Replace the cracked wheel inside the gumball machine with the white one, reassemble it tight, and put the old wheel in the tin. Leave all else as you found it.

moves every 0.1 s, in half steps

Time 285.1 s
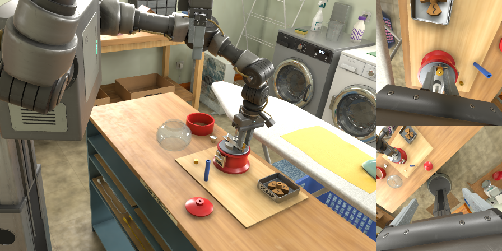C529 R507565453500600500508500400110e470481395 L564677534497600505413500451021e516580552

hold
L500500500
hold
hold
hold
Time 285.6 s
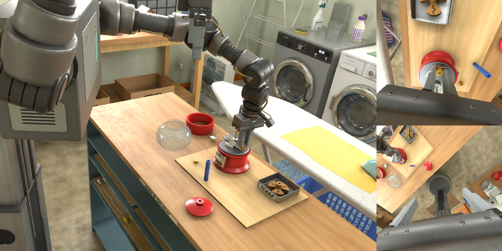C529 R507565453500600500508500400110e470481395 L564677534497600505413500451016e516580552

L500500500500544500500
L500500500500580500500e503478503
L500500500500562500500
hold
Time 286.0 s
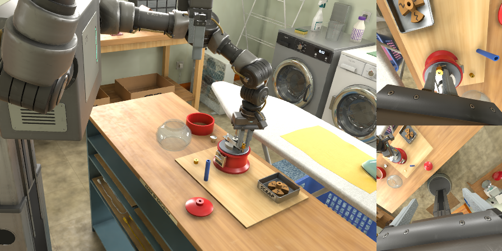C529 R507565453500600500508500400110e470481395 L564677534499600506401500488016e516577552

hold
L500500500500500500500
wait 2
L500500500500500500510
L500500500500500500505
hold
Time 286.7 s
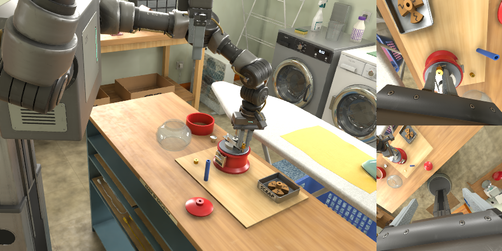C529 R507565453500600500508500400110e470481395 L564677534499600506401500488020e516577552

hold
L500498500500476500500
L500498500500436500500
L498500501500430500488
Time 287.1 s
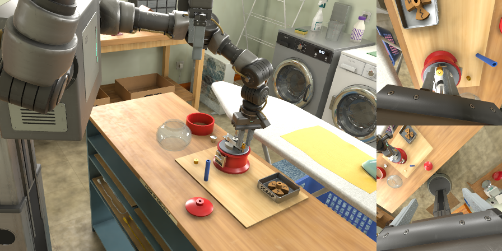C529 R507565453500600500508500400110e470481395 L564677534498600505406500467021e516579552

L498502501500462500500
L500500500
hold
hold
hold
